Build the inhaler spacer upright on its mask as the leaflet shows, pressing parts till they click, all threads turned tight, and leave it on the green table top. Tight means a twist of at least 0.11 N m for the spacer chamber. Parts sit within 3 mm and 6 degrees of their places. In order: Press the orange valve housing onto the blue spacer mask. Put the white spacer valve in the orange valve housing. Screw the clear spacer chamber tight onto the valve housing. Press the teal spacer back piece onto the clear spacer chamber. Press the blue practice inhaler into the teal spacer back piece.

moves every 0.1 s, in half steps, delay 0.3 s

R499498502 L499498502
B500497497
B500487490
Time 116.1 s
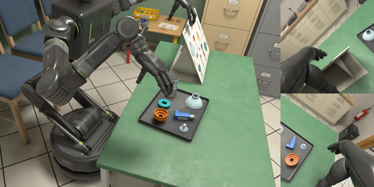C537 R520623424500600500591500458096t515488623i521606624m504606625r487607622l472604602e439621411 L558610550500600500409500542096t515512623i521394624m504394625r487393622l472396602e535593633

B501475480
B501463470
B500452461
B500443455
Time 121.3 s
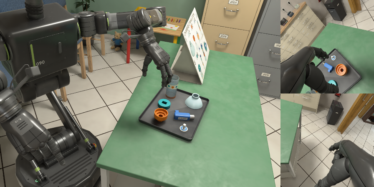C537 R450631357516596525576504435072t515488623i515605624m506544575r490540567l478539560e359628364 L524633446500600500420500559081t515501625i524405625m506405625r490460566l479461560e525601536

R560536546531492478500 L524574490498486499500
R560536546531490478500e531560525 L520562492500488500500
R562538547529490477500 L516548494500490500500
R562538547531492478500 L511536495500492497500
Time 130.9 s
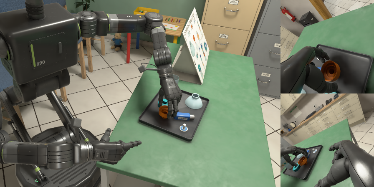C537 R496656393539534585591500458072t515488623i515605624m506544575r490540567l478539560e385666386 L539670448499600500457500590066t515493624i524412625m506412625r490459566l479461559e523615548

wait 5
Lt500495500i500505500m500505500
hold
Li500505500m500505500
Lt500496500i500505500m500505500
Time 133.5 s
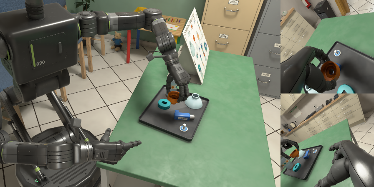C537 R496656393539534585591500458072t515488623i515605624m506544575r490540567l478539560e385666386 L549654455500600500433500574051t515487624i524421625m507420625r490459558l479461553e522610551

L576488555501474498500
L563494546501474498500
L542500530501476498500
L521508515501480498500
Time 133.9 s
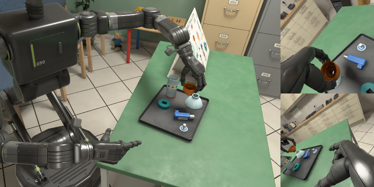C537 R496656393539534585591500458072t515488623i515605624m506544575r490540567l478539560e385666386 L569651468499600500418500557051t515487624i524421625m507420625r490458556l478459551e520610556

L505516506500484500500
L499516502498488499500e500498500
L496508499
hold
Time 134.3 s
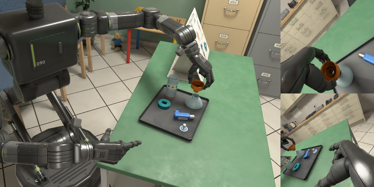C537 R496656393539534585591500458072t515488623i515605624m506544575r490540567l478539560e385666386 L575653473499600500410500544051t515487624i524421625m507420625r490458556l478459551e520611556

L497498500
hold
hold
hold
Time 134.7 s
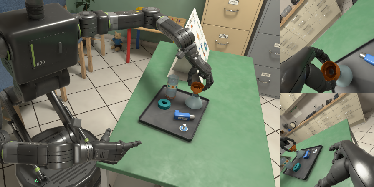C537 R496656393539534585591500458072t515488623i515605624m506544575r490540567l478539560e385666386 L575654473500600499409500542051t515487624i524421625m507420625r490458556l478459551e520610556

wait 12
Lt503473494r500499500
hold
hold
hold
L500502497506500499500
L500508493507500500500t503462490i498519496m499519494
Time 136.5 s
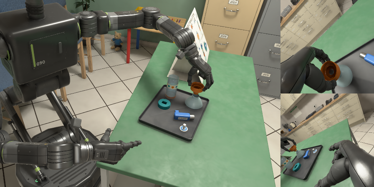C537 R496656393539534585591500458072t515488623i515605624m506544575r490540567l478539560e385666386 L575654473500600499409500542051t516487624i524421625m507420625r490457556l478459551e520610556

R498498499 L499512494506500499500t503459488i498521496m499521494
L500514497t503457487i498523495m499523493
L497516500
L497516500
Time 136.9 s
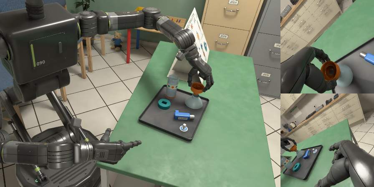C537 R496656393539534585591500458072t515488623i515605624m506544575r490540567l478539560e385666386 L575655472500600502409499542051t516487624i524421625m506421625r490457556l478459551e520610554

L497512500
L497508500
L497510500
L497514500
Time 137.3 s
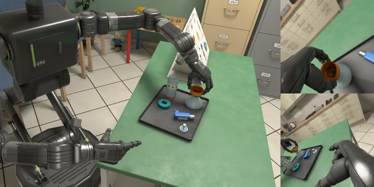C537 R496656393539534585591500458072t515488623i515605624m506544575r490540567l478539560e385666386 L576659472500600503409499542050t516487624i524422625m506422625r490457556l478459551e521611554

L497516500
L497520500
R500498500 L497524500
L497528500
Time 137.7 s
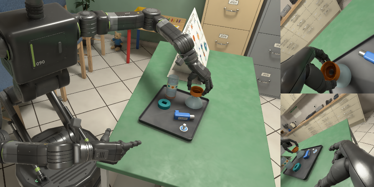C537 R496656393539534585591500458072t515488623i515605624m506544575r490540567l478539560e385666387 L576660472501600502409500542050t515487624i524422625m506422625r490457556l478459551e521611554

L497532500
L498534503
hold
L496532502
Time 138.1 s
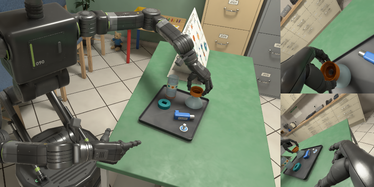C537 R496656393539534585591500458072t515488623i515605624m506544575r490540567l478539560e385666387 L576660472501600502409500542050t515488624i524423625m505422625r490457556l478459551e521612553

hold
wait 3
L496518502t504458488i498520496m500520495
L496504502t503461490i498518497m500518496
L496492502t503464491i499517497m500517496
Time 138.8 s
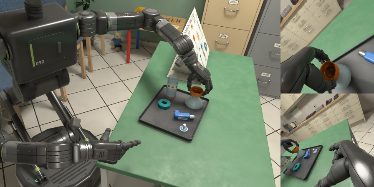C537 R496656393539534585591500458072t515488623i515605624m506544575r490540567l478539560e385666387 L576661472502600502409501541050t515488624i524423625m505422624r490457556l478459551e521612554

L496480502t503466492i499516497m500516496
L496468502t502467493
L496462499t502468493i498515498m500516496
L496474499t502469494
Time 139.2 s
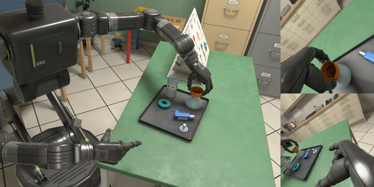C537 R497656393539534585591500458072t515488623i515605624m506544575r490540567l478539560e385666386 L576659472500600503409499542050t515488624i524423625m506421625r490457556l478459551e521612554

Lm500515496
hold
hold
Lt502470494i499514497
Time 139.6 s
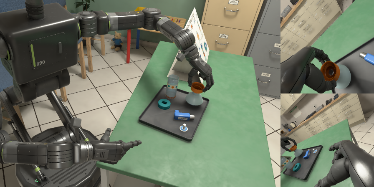C537 R496656393539534585591500458072t515488623i515605624m506544575r490540567l478539560e385666386 L575655472500600503409499542051t515488624i523423625m506422625r490457556l478459551e521611553

hold
hold
hold
hold
hold
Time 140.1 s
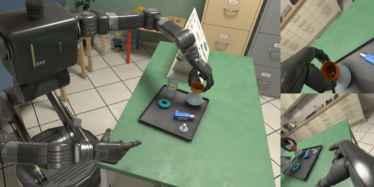C537 R496656393539534585591500458072t515488623i515605624m506544575r490540567l478539560e385666386 L575655472500600503409499542051t515488624i524423625m506422625r490457556l478459551e521611553

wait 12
L497476500
L496452499500502500500
L484436488500504500500e503480492
L469434475498506499500
L445452453498506499500
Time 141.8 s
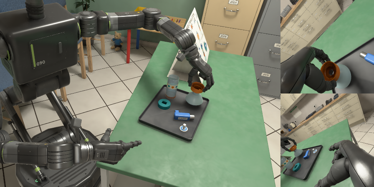C537 R496656393539534585591500458072t515488623i515605624m506544575r490540567l478539560e385666386 L576654472500600503409499542051t515488624i524423625m506422625r490457556l478459551e521610553

L427478437
L417498428500504500500
L414506428500504500500
L415510429500506500500e513494451
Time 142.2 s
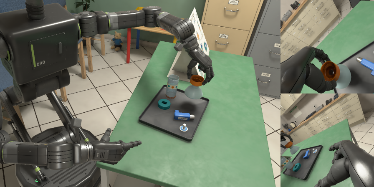C537 R496656393539534585591500458072t515488623i515605624m506544575r490540567l478539560e385666386 L570642467501600502411500545051t515488624i524423625m506422625r490457556l478459551e522607551

L415510429500506500500e513492445
L415508429498504499500e512498435
L415510429497504500500e510500431
L419512432499504502500e508500427
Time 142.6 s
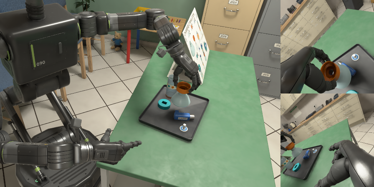C537 R496656393539534585591500458072t515488623i515605624m506544575r490540567l478539560e385666386 L551644450501600502412500548051t515488624i524423625m506422625r490457556l478459551e525606539

L420510433500506500500e505500422
L424508435e502502422
L428506439498504499500e496498423
L434508445
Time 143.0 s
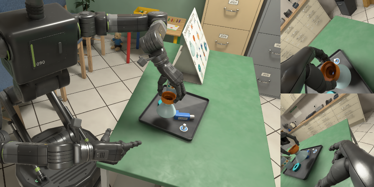C537 R496656393539534585591500458072t515488623i515605624m506544575r490540567l478539560e385666386 L536646437501600501413501550051t515488624i524423625m506422625r490457556l478459551e527606528

L436508449500504500500
L441508452500504500500
L447506454
L450508459498502499500
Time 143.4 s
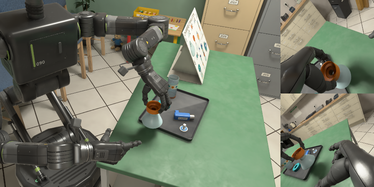C537 R496656393539534585591500458072t515488623i515605624m506544575r490540567l478539560e385666387 L520648423502600501415501553051t515488624i524423625m506422625r490457556l478459551e526606509

L455512463e486502451
L461516469498502499500e488502459
L467518474498504499500
L477522484
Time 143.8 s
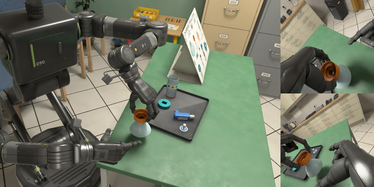C537 R496656393539534585591500458072t515488623i515605624m506544575r490540567l478539560e385666386 L509650414502600500416502554051t515488624i524423625m506422625r490457556l478459551e523607497

L486528492499502502500
L494526498499502502500
L497522500t503470494
L499518502
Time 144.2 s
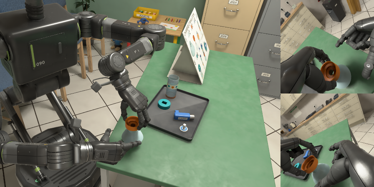C537 R496656393539534585591500458072t515488623i515605624m506544575r490540567l478539560e385666386 L504654409503600500417503556051t515488624i524423625m506422625r490457556l478459551e522608492

L499514502
hold
hold
hold
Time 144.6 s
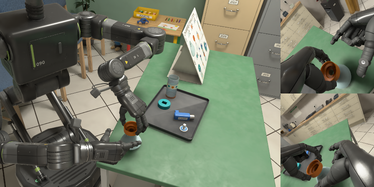C537 R496656393539534585591500458072t515488623i515605624m506544575r490540567l478539560e385666386 L503660408502600499418502557051t516488625i524423625m506422625r490457556l478459551e521612492

hold
hold
L500498503
hold
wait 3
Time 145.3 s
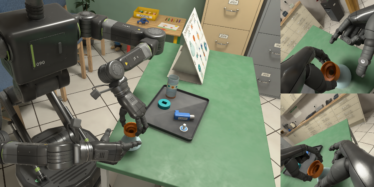C537 R496656393539534585591500458072t515488623i515605624m506544575r490540567l478539560e385666386 L503661408502600499418502557051t516488625i524423625m506422625r490457556l478459551e522612492

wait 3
Lt501477496i499510498m500511497
Lt500492500i500504500m500504500
L499496502t500501500i500499500m500499500
Lt500501500i500499500m500499500
Lt500501500i500498500m500498500
Lt500502500i500498500m500498500
Lt500505500i500495500m500495500r500501501l500501501
Lt500508500i500490500m500490500r500502504l501502503
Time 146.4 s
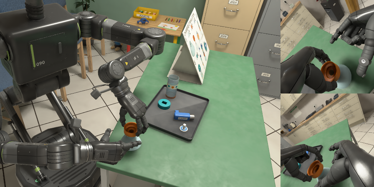C537 R496656393539534585591500458072t515488623i515605624m506544575r490540567l478539560e385666386 L503661408502600499418502557055t516491625i524421625m506420625r490457556l478459551e522612492

Lt500505500m500492500r500501503l501502505
Lr500501507
hold
L499496502r500501505l500500502
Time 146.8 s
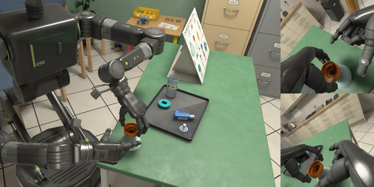C537 R496656393539534585591500458072t515488623i515605624m506544575r490540567l478539560e385666386 L503661408502600499418502557069t516497625i524413625m506412626r490459559l478460553e522612492

L499492502r500500502l500500502
L499474502t500499500r500500502
L500454503r500500501l500500502
L517440507e503466512
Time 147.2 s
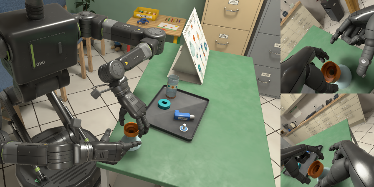C537 R496656393539534585591500458072t515488623i515605624m506544575r490540567l478539560e385666386 L503661408502600499418502557072t516497625i524410625m506410626r490460564l479461556e522612492

L537444517
L566470528
L589506537502502501500
L601528541
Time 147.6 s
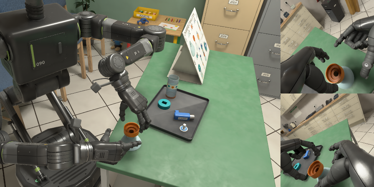C537 R496656393539534585591500458072t515488623i515605624m506544575r490540567l478539560e385666386 L506652409502600499418502557072t516497625i524410625m506410626r490460566l478461559e522606495

L601534541e514518569
L598536541499500502500e510516564
L598534541e507516559
L591534538e503518547
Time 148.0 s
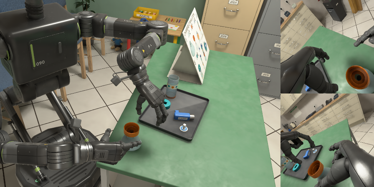C537 R496656393539534585591500458072t515488623i515605624m506544575r490540567l478539560e385666387 L524653417501600500418501557072t516497625i524410625m506410626r490460566l478461559e526609509

L583530535e502514538
L571526531
L560520526500498500500
L548514520
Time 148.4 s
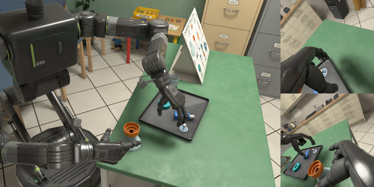C537 R496656393539534585591500458072t515488623i515605624m506544575r490540567l478539560e385666386 L542660424500600500418500557072t516497625i524410625m506410626r490460566l478461559e527612518

L532510513500500500500
L516504509
hold
hold
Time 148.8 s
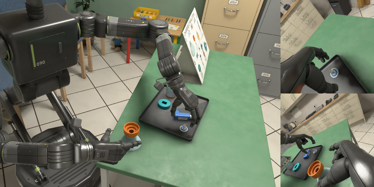C537 R496656393539534585591500458072t515488623i515605624m506544575r490540567l478539560e385666386 L555665429500600500418500557072t516497625i524410625m506410626r490460566l478461559e527614523

hold
hold
hold
L497496498
hold
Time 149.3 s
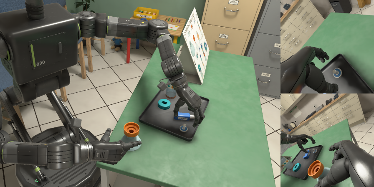C537 R496656393539534585591500458072t515488623i515605624m506544575r490540567l478539560e385666386 L557666430500600500418500557072t516497625i524410625m506410626r490460566l478461559e527614524

L497496498
hold
hold
hold
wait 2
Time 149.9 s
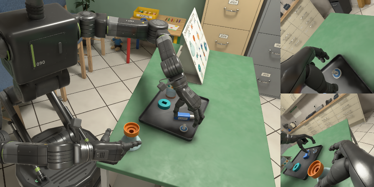C537 R496656393539534585591500458072t515488623i515605624m506544575r490540567l478539560e385666386 L557666430500600500418500557072t516497625i524410625m506410626r490460566l478461559e527614523

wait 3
L497510500i500502500m501501500
L497522500t499494500i500507500m501507500
L497528500t499489500i500512500m500512500
L497524500t500489500i500512500m500512500
L497518500t500490500i500512500m500512500
L497514500t500490500i500512500m500513500
Lt500491500i500510500m500511500
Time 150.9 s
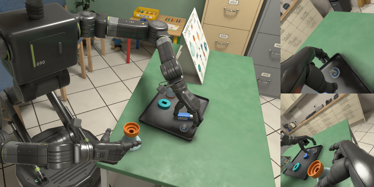C537 R496656393539534585591500458072t515488623i515605624m506544575r490540567l478539560e385666386 L557670430500600500418500557060t515492625i524417625m507416626r490460566l478461559e527616523

Lt500490500i500505500m500506500
Lt500498499m500502499
Lt501492498i499506499m500505498r500500498l501500499
Lt500497500i500501500m500501500r500501500l501500501
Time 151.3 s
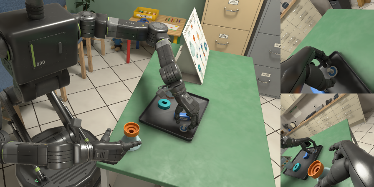C537 R496656393539534585591500458072t515488623i515605624m506544575r490540567l478539560e385666386 L557673430500600500418500557030t515478625i524433625m506433626r490460566l478461559e527618523

Lt500493499i499503499m500503499r500500499l501500500
Lt499501501i500498501m500498501r500500501l500500501
Lt500501500
hold
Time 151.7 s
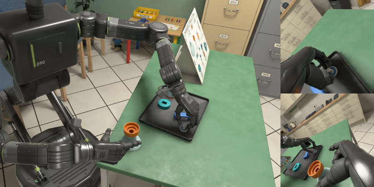C537 R496656393539534585591500458072t515488623i515605624m506544575r490540567l478539560e385666386 L557673430500600500418500557020t515471624i524436625m506436625r490460566l479461559e527618523

hold
Lt500498500i500504499m500503500
Lt500496500i500507499m500505500
Lm500505500
Lt500496500i500504500m500505500
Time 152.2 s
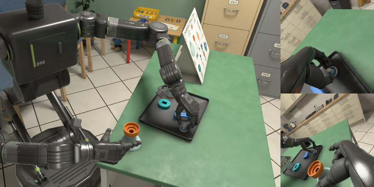C537 R496656393539534585591500458072t515488623i515605624m506544575r490540567l478539560e385666386 L557673430500600500418500557021t515472624i524435626m506435625r490460566l479461560e527618523

Lt500497500i500504500m500505500
Lt500497500i500504500m500505500
Lt500497500i500504500m500505500
Lt500496500i500504500m500506500
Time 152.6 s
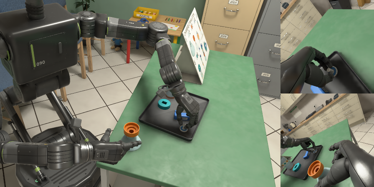C537 R496656393539534585591500458072t515488623i515605624m506544575r490540567l478539560e385666386 L557673430500600500418500557011t515467624i524442625m506441625r490460566l479461560e527618523

Lt500501500i500505500m500501499
Lt500497499i500501499m500502498
Lt500492497i499502498m499503497r500500497l500499498
Li499500499m499503499l501500497
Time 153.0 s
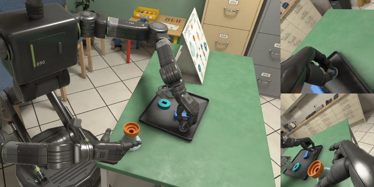C537 R496656393539534585591500458072t515488623i515605624m506544575r490540567l478539560e385666386 L557673430500600500418500557005t515466625i524446626m507446626r490460566l479461560e527618523

L497494500t500493498r500500497l501500497
L497478500t500495499i499502499r500500497l501500498
L494458498i499503499r500500497l500500498e501480498
L474448491l500500498e501474491
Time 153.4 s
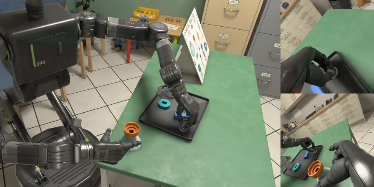C537 R496656393539534585591500458072t515488623i515605624m506544575r490540567l478539560e385666386 L557673430500600500418500557004t515465624i524445625m506446625r490460564l479461557e527618523

L448448483
L425450473r500499498l500499498
L415450468
L410454465t500494499i500503499
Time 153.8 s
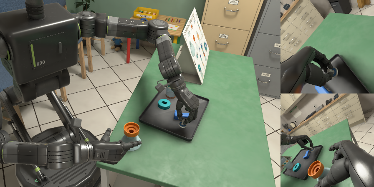C537 R496656393539534585591500458072t515488623i515605624m506544575r490540567l478539560e385666386 L554666429500600500418500557004t515465624i523445625m506446625r490460561l479461555e527614523

L409454466t500493498i500504499r500499499l500499499e497478453
L407456468m500504499r500499498l500499499e495474449
L407456468t500492497i499505498m500505498l500499498e493474445
L409456466t500492498r499499498
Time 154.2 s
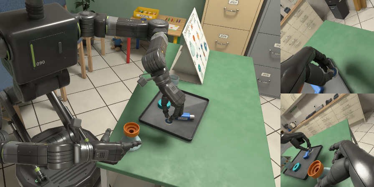C537 R496656393539534585591500458072t515488623i515605624m506544575r490540567l478539560e385666387 L537656422500600500418500557003t515464624i524445625m506446625r490459559l478460553e527611517

L410458467
L415464468
L424476472
L442498481
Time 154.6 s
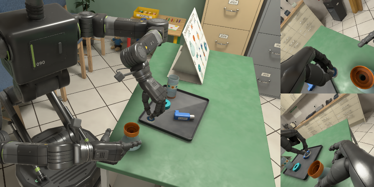C537 R496656393539534585591500458072t515488623i515605624m506544575r490540567l478539560e385666386 L518647415500600500418500557002t515464624i524446625m506447626r490458557l478458551e525606506

L464520489
L482532497e495510486
L493530500
L499518502
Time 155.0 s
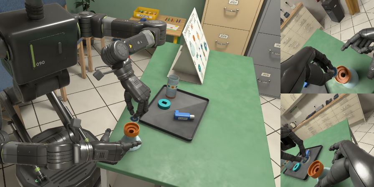C537 R496656393539534585591500458072t515488623i515605624m506544575r490540567l478539560e385666386 L504646410500600500418500557002t515464624i524446625m506447626r490458556l478458551e522605493

hold
hold
hold
hold
